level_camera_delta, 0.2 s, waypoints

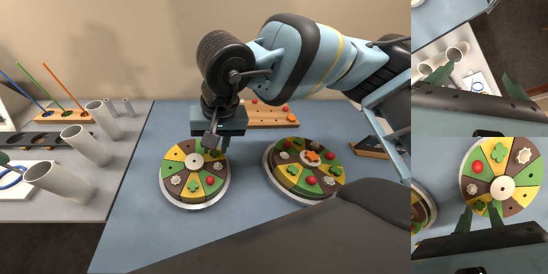R 25 292 207, -1 100 -1, -100 -1 -2, 35. L -363 183 67, 1 100 -1, -62 0 -79, 110. Base. Head -16 50. Camera 377, 0 77 64, 100 0 0

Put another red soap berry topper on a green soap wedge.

R502485501 L500500500
